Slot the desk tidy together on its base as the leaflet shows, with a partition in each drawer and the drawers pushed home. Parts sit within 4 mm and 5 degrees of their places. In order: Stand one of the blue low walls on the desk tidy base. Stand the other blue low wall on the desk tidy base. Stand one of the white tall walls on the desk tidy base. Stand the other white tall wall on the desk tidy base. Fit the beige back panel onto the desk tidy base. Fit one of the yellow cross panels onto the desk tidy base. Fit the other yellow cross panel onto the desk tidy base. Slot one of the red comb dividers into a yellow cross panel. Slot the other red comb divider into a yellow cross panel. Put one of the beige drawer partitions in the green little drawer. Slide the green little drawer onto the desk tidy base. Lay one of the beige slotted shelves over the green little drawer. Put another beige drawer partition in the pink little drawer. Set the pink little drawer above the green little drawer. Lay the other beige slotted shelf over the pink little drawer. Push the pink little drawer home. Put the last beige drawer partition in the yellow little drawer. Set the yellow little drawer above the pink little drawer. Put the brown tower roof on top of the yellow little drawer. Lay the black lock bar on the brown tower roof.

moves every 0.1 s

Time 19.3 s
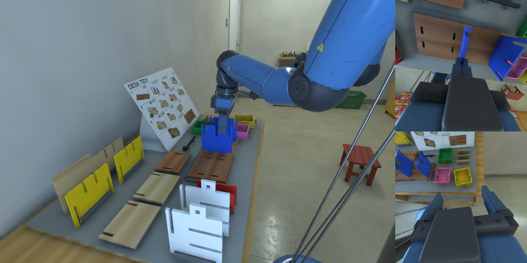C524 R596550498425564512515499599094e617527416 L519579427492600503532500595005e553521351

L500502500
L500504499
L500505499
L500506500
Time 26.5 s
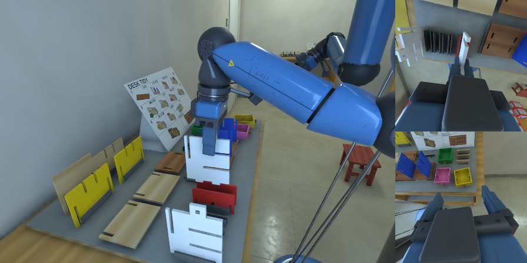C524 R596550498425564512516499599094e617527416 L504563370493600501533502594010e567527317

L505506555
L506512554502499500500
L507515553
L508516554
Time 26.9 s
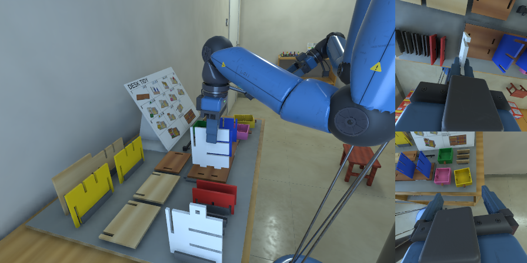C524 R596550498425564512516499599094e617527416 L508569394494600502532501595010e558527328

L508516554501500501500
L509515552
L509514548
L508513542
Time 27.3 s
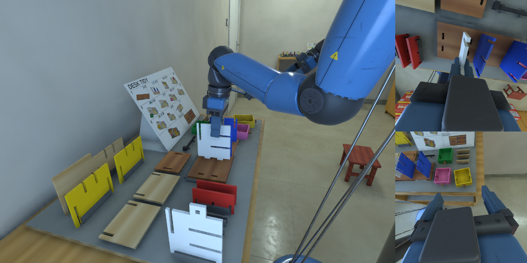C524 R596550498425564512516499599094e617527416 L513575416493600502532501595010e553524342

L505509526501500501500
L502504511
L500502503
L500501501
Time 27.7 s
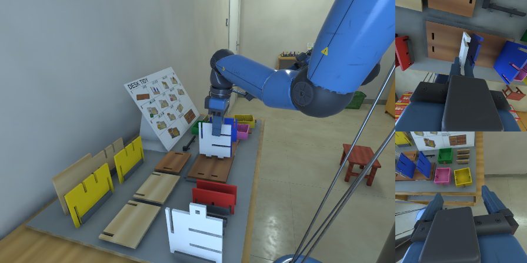C524 R596550498425564512515499599094e617527416 L514577421492600502532500595010e552522347

hold
hold
hold
hold
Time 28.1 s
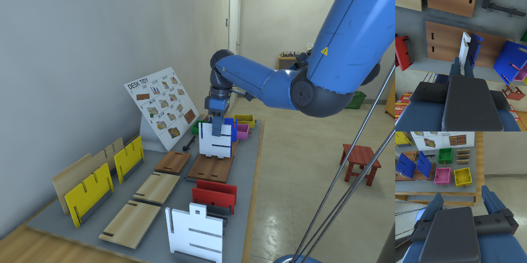C524 R596550498425564512515499599094e617527416 L514577421492600503532500595010e552522347

L500502500
L500504500
L500505500
L500506500
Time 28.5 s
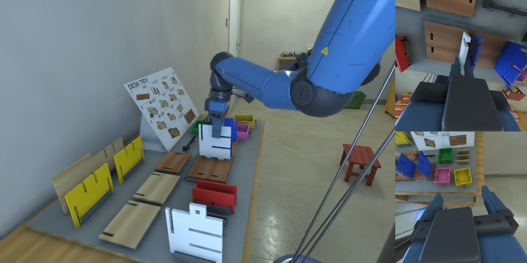C524 R596550498424564512515499599094e617527416 L514579421492600503532500595010e552522347

hold
hold
hold
L499502501
L499505502
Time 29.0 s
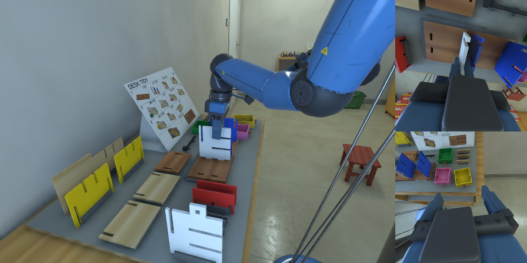C524 R596550498424564512515499599094e617527416 L514581421492600502532500595010e552522347

hold
L499501501
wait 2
L499501501501500500510
L499501500501500500508
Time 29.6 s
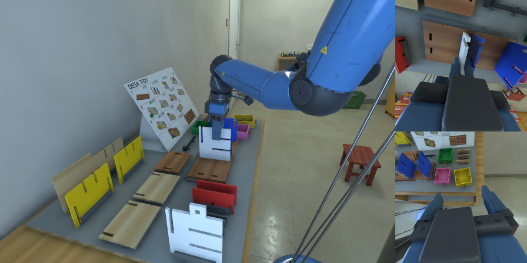C524 R596550498424564512515499599094e617527416 L514581421492600502532500595010e552522347

hold
hold
L499501501
hold
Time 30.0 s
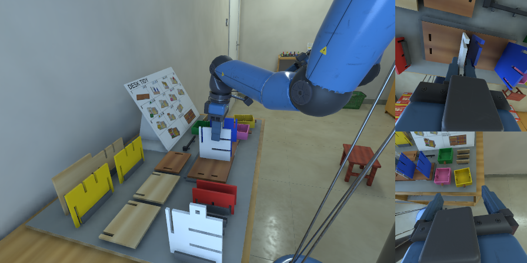C524 R596550498425564512515499599094e617527416 L513582422492600503532500595018e552522347

L500491500
L500476499
L500465500
L500461500
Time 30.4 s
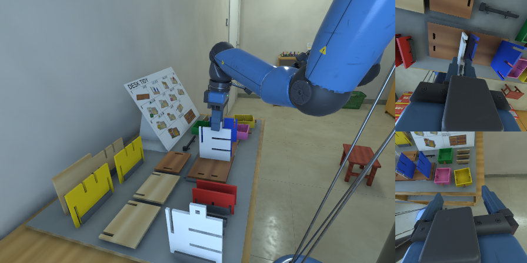C524 R596550498424564512515499599094e617527416 L513570422492600503532500595018e551522347

L500467495
L498477487500499500500
L496486474501499500500
L494489460502499501500
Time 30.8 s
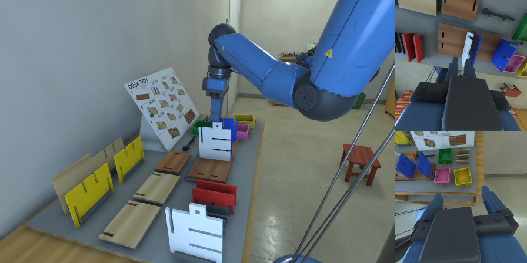C524 R596550498424564512515499599094e617527416 L512561416492600504532499595018e552523344

L493491450502498501500
L492493448502498501500
L492495448501499501500
L492496448500499501500
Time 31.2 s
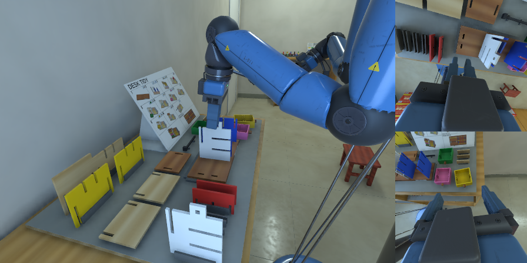C524 R596550498424564512515499599094e617527416 L507557390490599508529495595018e558527328

L491497448499498502500
L491498448
L491500448498500501500
L491502447
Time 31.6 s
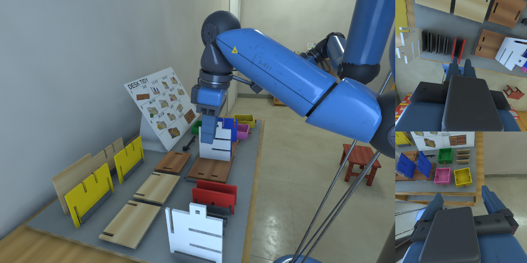C524 R596550498424564512515499599094e617527416 L503556370488599507528497596018e567527318

L491504447497501500500
L491506447497501499500
L491509448497501499500
L491511449498502499500
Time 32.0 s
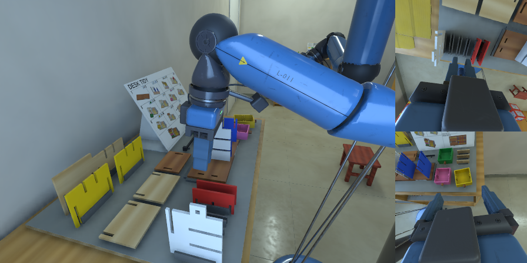C524 R596550498424564512515499599094e617527416 L498559344490599504530499595018e574527315

L492512452498502499500
L493513458498502499500
L495512470
L498508484499501499500
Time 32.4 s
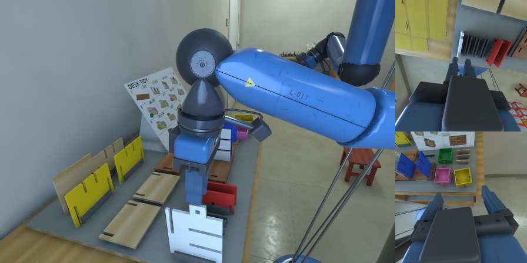C524 R596550498424564512515499599094e617527416 L495564329492600504532499595018e577526318

L499504494
L499502499
hold
hold
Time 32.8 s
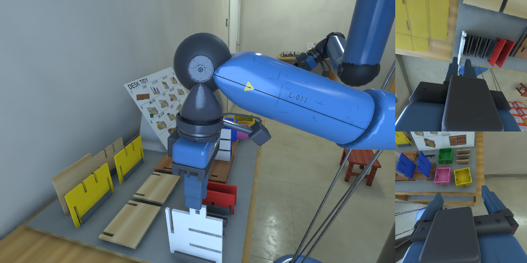C524 R596550498424564512515499599094e617527416 L495565328492600503533500594018e577526318

hold
L500511499
L500523499
L500530500
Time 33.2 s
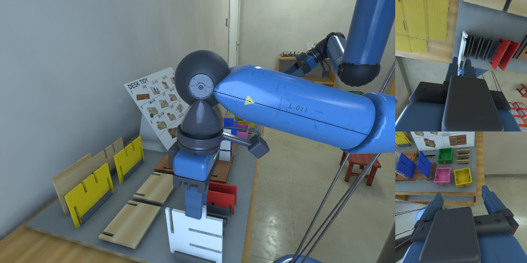C524 R596550498424564512515499599094e617527416 L495572328492600503533500594018e578526318

L500531500
L501526500
L501519500
L500510500
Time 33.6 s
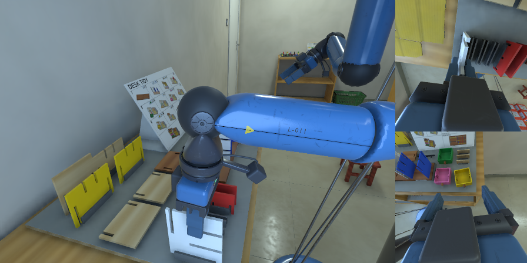C524 R596550498425564512515499599094e617527416 L495583328492600503533500594018e579526318

hold
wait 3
L500499500500500500482
hold
L500500500
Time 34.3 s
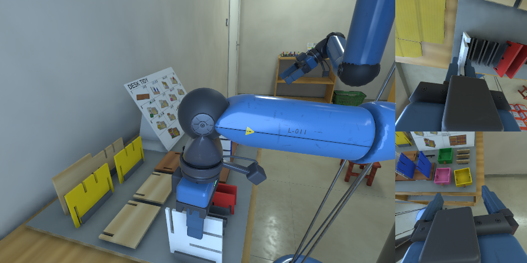C524 R596550498424564512515499599094e617527416 L495582328492600503533500594013e579526318

hold
L500498500
L500488500
L500478502
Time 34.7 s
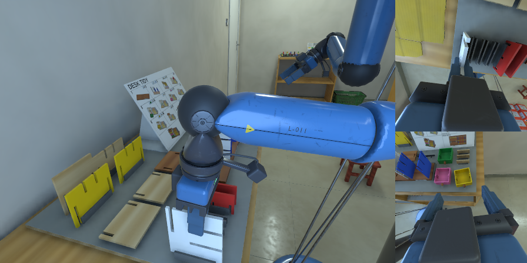C524 R596550498424564512515499599094e617527416 L495580328492600503533500594010e579526318

L502477514
L505481528
L506482539
L506481547
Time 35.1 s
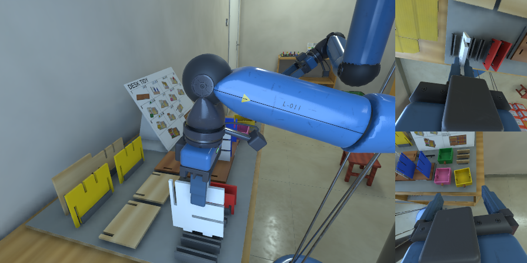C524 R596550498425564512515499599094e617527416 L497572336492600502533501594010e577526316

L506481550
L506482550502500500500
L505486551
L504491551502499499500
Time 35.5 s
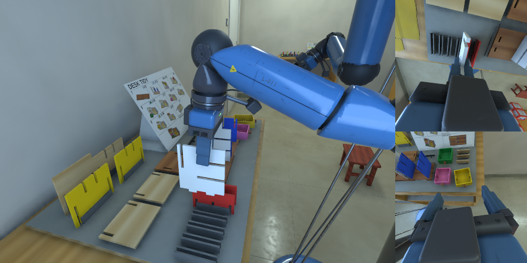C524 R596550498425564512515499599094e617527416 L500564358491600503533500594010e569527316

L504500551
L503509551501499499500
L504519549
L505525545500500500500
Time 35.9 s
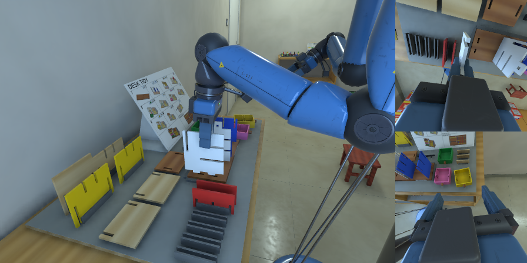C524 R596550498425564512516499599094e617527416 L503567383493600503531499595010e560527324

L506525539
L505521531500501500500
L503514518
L501507507
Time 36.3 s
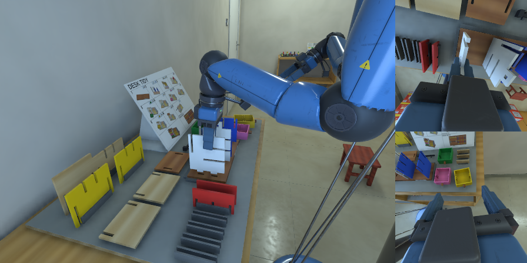C524 R596550498425564512516499599094e617527416 L505576396492600502532500595010e556526331

L501503502
L500501501
hold
L500500500
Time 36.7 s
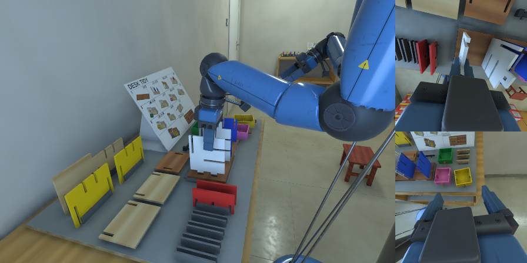C524 R596550498424564512515499599094e617527416 L505577397492600503532500595010e556526331

hold
hold
hold
L500502500
L500504500
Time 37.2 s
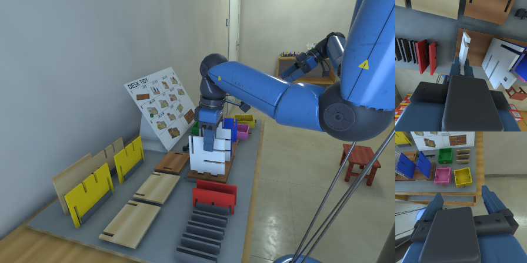C524 R596550498424564512515499599094e617527416 L505578397492600503532500595010e556526331

L500505500
L500506500
hold
hold
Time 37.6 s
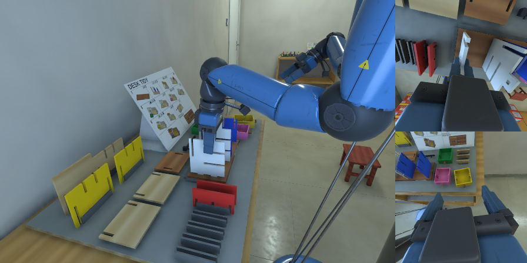C524 R596550498425564512515499599094e617527416 L505580397492600503532500595010e556526331

hold
L500502501
L499505501
L499504501
hold
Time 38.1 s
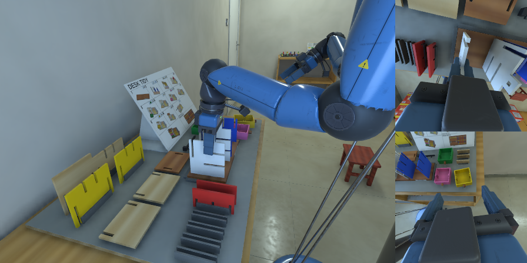C524 R596550498424564512515499599094e617527416 L505581397492600503532500595010e556526331

hold
L499501501500500500500
L499501501500500500510
L499502501500500500508
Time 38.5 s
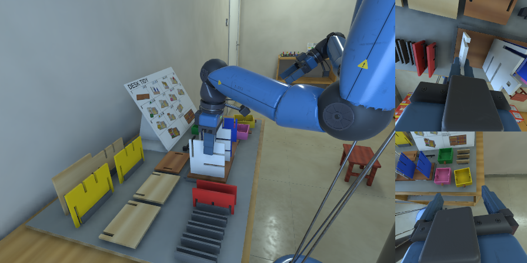C524 R596550498424564512515499599094e617527416 L505581398492600502532501595010e556526331

hold
hold
hold
L499500500
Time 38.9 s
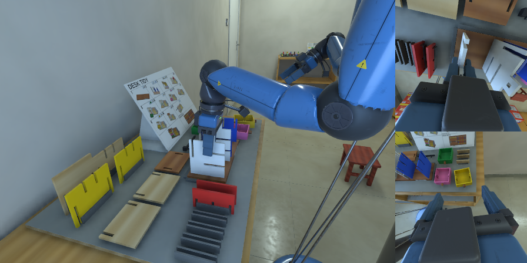C524 R596550498424564512515499599094e617527416 L505582398492600502532500595018e556526331

L500497499
L501483499
L500469500
L500463500
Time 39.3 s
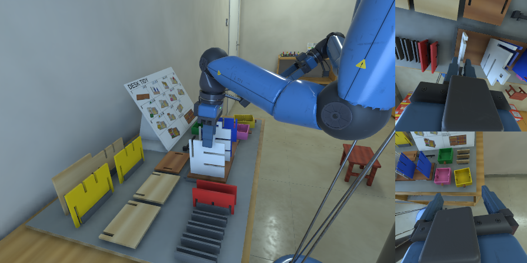C524 R596550498424564512515499599094e617527416 L505572398492600503532500595018e556526332

L498463500500501500500
L489469502500505500500
L478476504501510500500
L466478505502515501500
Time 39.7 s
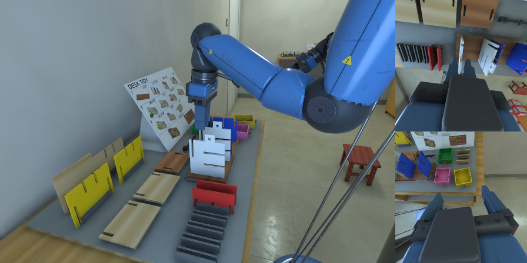C524 R596550498424564512515499599094e617527416 L498559399492600505543499590018e552525336

L458476506502519501500
L455474507502521501500
L454473507503521502500
L455473507503521502500
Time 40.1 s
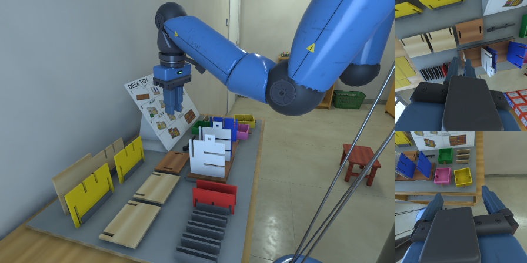C524 R596550498424564512515499599094e617527416 L478548403493599512569496572018e539520344

L456473506502521502500
L456472505502521502500
L457472505502521502500
L457471505502522502500
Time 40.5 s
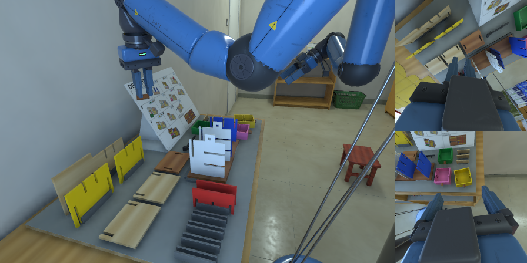C524 R596550498424564512515499599094e617527416 L459535406496599517589496546018e523510352

L458469504502522502500
L459468502501522503500
L460467501501522503500
L462464500500523502500
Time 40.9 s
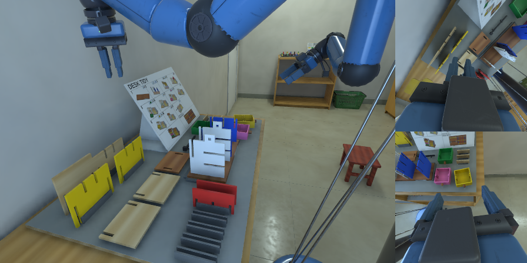C524 R596550498424564512515499599094e617527416 L440521408499598519599498513018e506496357

L465463498499524501500
L469466497499522501500
L473470496499520501500
L478476496499517501500
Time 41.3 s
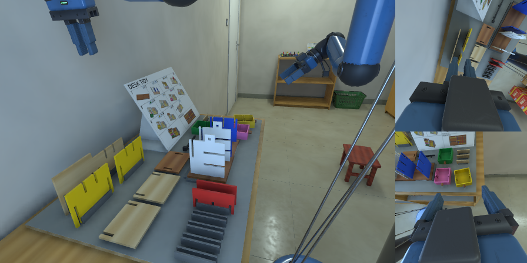C524 R596550498424564512515499599094e617527416 L427507407505598517598499479018e492475360

L482482497500513501500
L488487498500509501500
L493492499500505501500
hold
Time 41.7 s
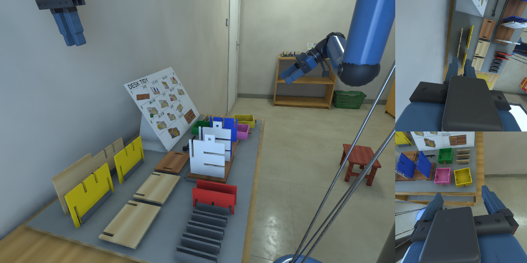C524 R596550498424564512515499599094e617527416 L422502406506598516595500468018e488463360

L500499500
L500499500500500500500
hold
L500500500
hold
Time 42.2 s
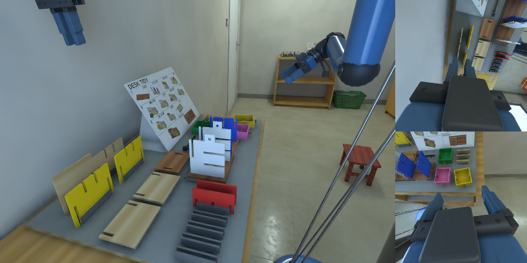C524 R596550498425564512515499599094e617527416 L422502406506598516595500468018e487463360

hold
R500501500
R500503500e500504500 L501503500e500504500
R500507500e500508500 L501508500e500509500
R500511500e500513500 L500512500e500512500
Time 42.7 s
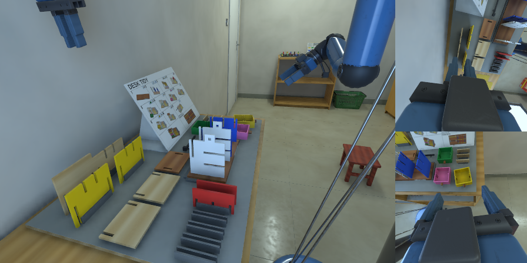C524 R596552498425564512515499599094e617529416 L422504406506598516595500468018e488465360

R500515500e500516500 L499515500e500515500
R500519500e500519500 L500519500e500519500
R500522500e500520500 L500522500e500521500
R500525500e500520499 L500525500e501523500
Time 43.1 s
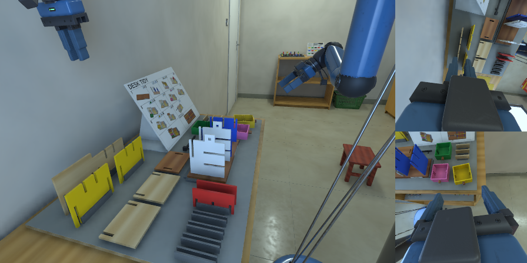C524 R596559498424564512515499599094e617537416 L422511406506598516595500468018e488473360

R500524500e500520499 L500523499e501522500
R501521499e500520500 L500520499e500521500
R501519499e500520500 L500519500e500520500
R500519500e500520500 L501519500e500520500
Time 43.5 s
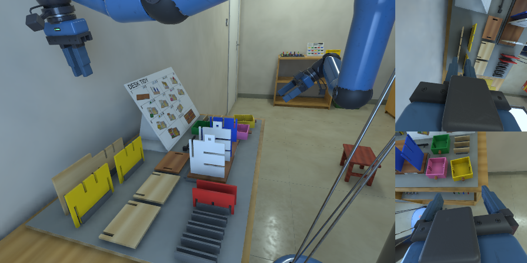C524 R596571498424564512515499599094e617546415 L422523406506598516595500468018e488483360

R500520500e500520500 L501520500e500520500
R500519500e500520501 L500519500e500519500
R500519500e500520500 L500519500e500519500
R500519500e500520500 L500519500e500519500
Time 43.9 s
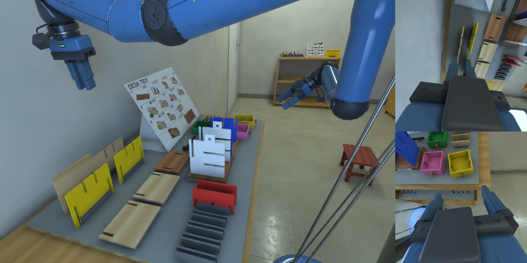C524 R596579498424564512515499599094e617555415 L422530406506598516595500468018e488492360

R500520500e500520500 L500520500e500520500
R500520500e500520500 L500519500e500520500
R500519500e500520500 L500519500e500520500
R501520500e500520500 L500520500e500520500
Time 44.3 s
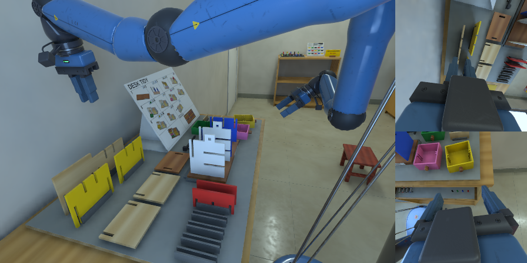C524 R596589498424564512515499599094e617564415 L422540406506598516595500468018e488500360

R501519500e500520500 L500520500e500520500
R500520500e500520500 L501520499e500521500
R500519500e500520500 L501519499e500520500
R500518499e500520500 L500518500e500519500
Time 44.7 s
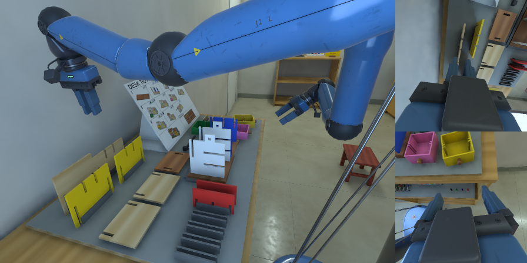C524 R596597498424564512515499599094e617573415 L422549406506598516595500468018e488510360

R500519500e500520500 L500518500e500519500
R500520500e500520500 L500520500e500520500
R500520500e500520500 L500520500e500520500
R500520500e500520500 L500520500e500520500
